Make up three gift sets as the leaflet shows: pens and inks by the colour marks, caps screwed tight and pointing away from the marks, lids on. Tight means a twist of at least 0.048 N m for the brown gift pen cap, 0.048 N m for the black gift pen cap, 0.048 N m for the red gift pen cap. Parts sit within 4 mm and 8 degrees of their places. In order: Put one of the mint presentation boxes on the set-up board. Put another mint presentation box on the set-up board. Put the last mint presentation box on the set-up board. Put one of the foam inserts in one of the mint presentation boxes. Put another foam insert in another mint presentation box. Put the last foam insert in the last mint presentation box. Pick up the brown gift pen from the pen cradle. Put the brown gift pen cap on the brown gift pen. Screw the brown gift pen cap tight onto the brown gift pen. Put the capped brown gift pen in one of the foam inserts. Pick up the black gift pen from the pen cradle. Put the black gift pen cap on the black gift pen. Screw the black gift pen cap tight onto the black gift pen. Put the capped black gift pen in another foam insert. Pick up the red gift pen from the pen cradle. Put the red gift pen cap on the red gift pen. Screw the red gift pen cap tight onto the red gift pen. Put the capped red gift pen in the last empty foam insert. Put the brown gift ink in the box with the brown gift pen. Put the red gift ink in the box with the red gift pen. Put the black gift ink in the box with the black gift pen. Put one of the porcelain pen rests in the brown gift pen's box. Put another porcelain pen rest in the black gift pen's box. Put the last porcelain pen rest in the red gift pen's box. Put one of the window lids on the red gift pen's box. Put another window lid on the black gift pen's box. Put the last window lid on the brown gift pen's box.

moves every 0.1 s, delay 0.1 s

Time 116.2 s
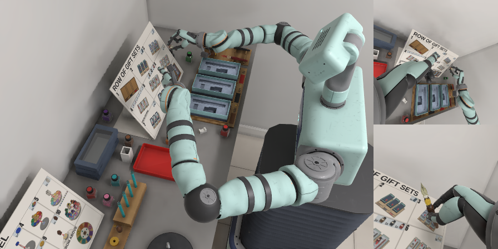C553 R486724517422563498440427534003t512527604i513549605m505537553e602723537 L498691448546504589570436466000t553419567i519446580m504444585e515687330

R490478456515476512500t503515495i503486495m500501499 L493499496513493489500
R493480456515476512500 L492500495512493489500
R496482456515476511500 L492500495512493490500
R498483456516476511500 L492500495513493490500
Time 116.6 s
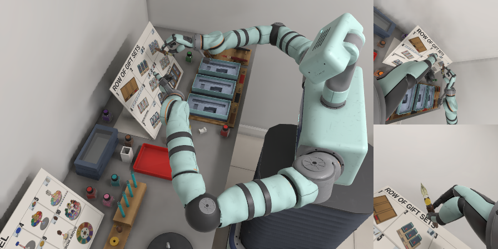C553 R482714498416551482449414496003t513527604i515549606m505538553e596722536 L494691446535480591562432461000t553419567i519446580m504444585e515692327

R500485457516476511500 L492501495512492490500
R502487458516476510500 L492501494512492490500e503475499
R504489459516476509500 L492500493512492490500e504467501
R506491460517476509500 L491500491512492490500e502478505
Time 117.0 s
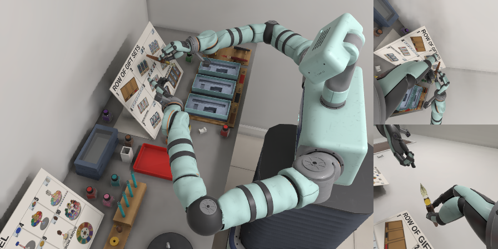C553 R481709481418545466467413464003t513527604i515549606m505538552e590719535 L489691445522461589557431456000t553419567i519446580m504444585e516687325

R508493461517476508500 L490501490512491490500
R508495463517476507500 L490502490512491490500
R509496464517476507500e474485488 L489502489512491490500
R510498466518476507500 L490503488512490490500
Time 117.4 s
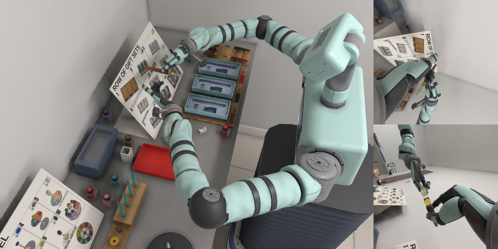C553 R484706463427546450496423436003t513527604i515549606m505538552e581711532 L484692441503443582553431450000t553419567i519446580m504444585e517681326

R511499469518476506500 L490504487513490491500
R512499472518476505500 L490504487513490491500
R513500473518477504500t504515495 L490505486513490490500
R512500476518478503500 L491505485512490491500
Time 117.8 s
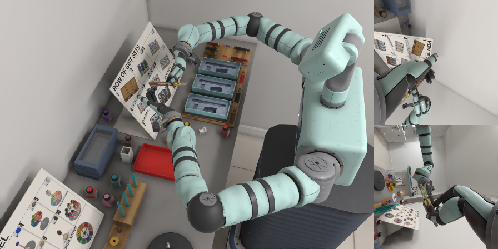C553 R489707448445557439532447422003t513528604i515549606m505538552e567700524 L477694434480429567550434444000t553419567i519446580m504444585e516687325

R511500480516480503500 L491505486511490492500
R509500485512485502500 L494503489509492494500
R506500491508490501500 L497502493506495496500
R504499496505495500500
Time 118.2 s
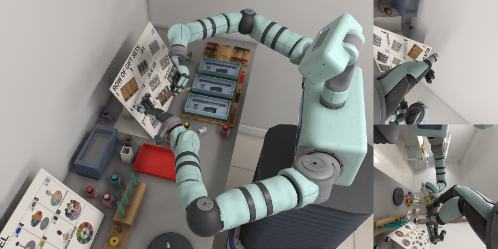C553 R493708440458567439553464423003t514528604i515549606m505538552e561694518 L473696428465423553550436441000t553419567i519446580m504444585e516691325

hold
L501498501500500500500
L501498500
hold
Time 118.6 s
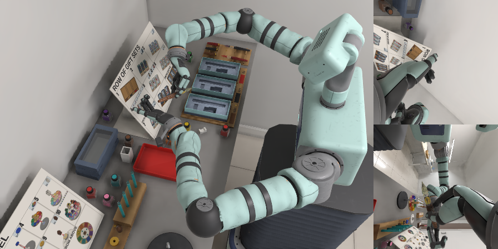C553 R494708439461570440557467424003t515528604i515549606m505538552e559693516 L472696428462423551550437441000t553419567i519446580m504444585e516692325

hold
L502498501
L502497501
hold
hold
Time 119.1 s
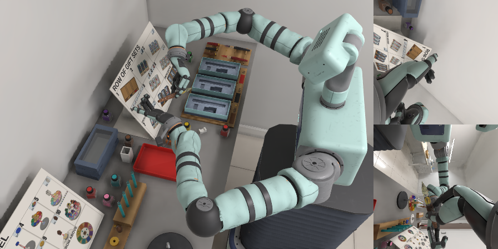C553 R494708439461570440557467424003t515528604i515549606m505538552e559693516 L472696428462423551550437441000t553419567i519446580m504444585e516692326

hold
L503501502i500501499m500502498
L506503504i500502498
L512503508t499499500i500503498m500503497e497501508
L517502511t497498499i500503497m500504497e496500511
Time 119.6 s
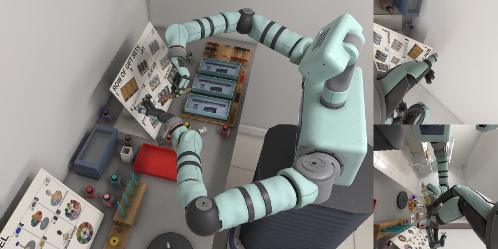C553 R494708439461570440557467424003t515528604i515549606m505538552e559692516 L475697430462423551550437441000t554419567i519447579m504446583e515692327

L519501512500501500500i500504496m500504496
L519501512m500504496
L517501511t498499500i500504496m500504495
L515501509t497499500i500503496m500503495
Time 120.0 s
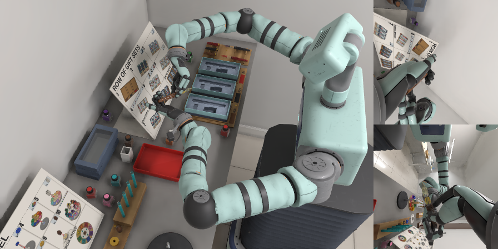C553 R494708439461570440557467424003t515528604i515549606m505538552e559692516 L482699435462423551549437441000t550417566i519452574m504451578e514693332

L512500507i500503496m500503495
L508499505i500503495m500503495
L505499502t498500499i500502495m500503495
Lt498500499i500502496m500502495
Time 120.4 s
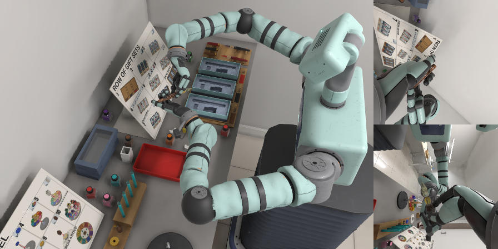C553 R494708439461570440557467424003t515528604i515549606m505538552e559692516 L486699437462423551549437441000t547417566i519455568m504455571e513694334

Li500502496m500502496
Lt499499500i500501496m500502496
Li500501496m500501496
Li500501497m500501496
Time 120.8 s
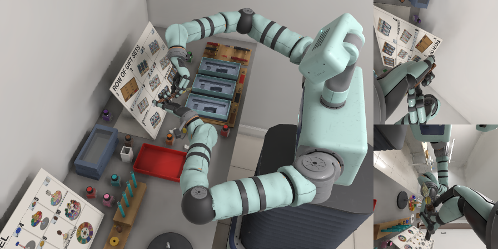C553 R494708439461570440557467424003t515528604i515549606m505538552e559692516 L486699437463423551549437440000t546416565i519457564m504457567e513694334

Li500501497m500501496
Li500501497m500501496
Li500500497m500500496
Li500500496m500500496
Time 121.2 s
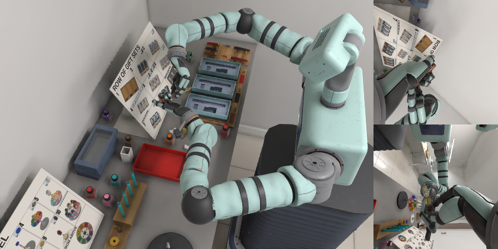C553 R494708439461570440557467424003t515528604i515549606m505538552e559692516 L486699437463423551549437440000t545416566i519458560m504458561e513694334

L501498501i500500496m500500496
Li500500496m500500496
L500499501i501500496m500500496
L500499501m500500496
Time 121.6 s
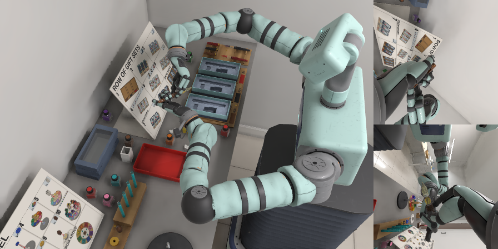C553 R494708439461570440557467424003t515528604i515549606m505538552e559692516 L485699438463423551549437440000t545416566i519458556m504458557e513694334

L500499501i500500497m500499496
Li500500497m500499496
L500498501i500499497m500499496
L500498501i500499497
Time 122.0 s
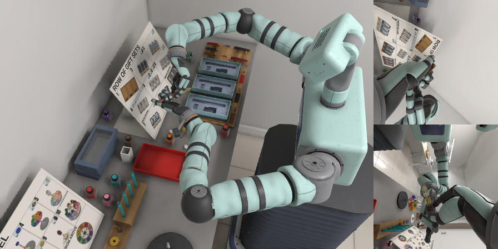C553 R494709439461570440557467424003t515528604i515549606m505538552e559692516 L485699438462423551549436440000t545416566i519458553m504459553e513694335

L500499501i500499497m500499496
L500499501i500499497
L500498501i500499497m500499496
R502498499 L500498501i500499497m500499496
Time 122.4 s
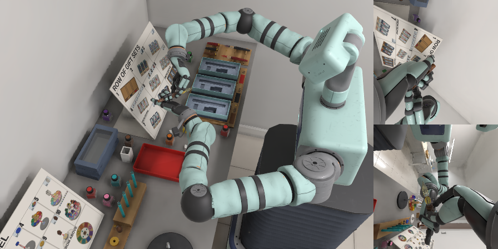C553 R494708439461570440557467424003t515528604i515549606m505538552e559692516 L484699439462423551549436441000t545416566i519459551m504460550e513694335

L501499501i500499497
L501499501i500499497m500499496
Li500499497
Lm500498496
